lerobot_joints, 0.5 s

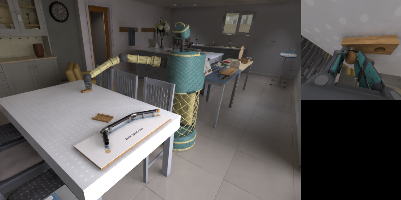R joints 103 46 35 50 87 83 -61, 803 -832 795, -32 -63 -71, 89 -45 0, 33. Torso joints 537. Base. Camera 1713 1032 1483, -68 -61 -40, -68 74 2
{"j1.pos": 103.4, "j2.pos": 45.8, "j3.pos": 35.2, "j4.pos": 49.5, "j5.pos": 86.5, "j6.pos": 83.2, "j7.pos": -60.8, "grip.pos": 29, "t1.pos": 537.2, "forward.pos": 0.0, "left.pos": 0.0, "turn_left.pos": 0.0}

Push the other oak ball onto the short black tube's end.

{"j1.pos": 111.4, "j2.pos": 46.8, "j3.pos": 34.3, "j4.pos": 51.9, "j5.pos": 85.5, "j6.pos": 88.2, "j7.pos": -63.9, "grip.pos": 0, "t1.pos": 537.2, "forward.pos": -0.1, "left.pos": 0.0, "turn_left.pos": 0.0}
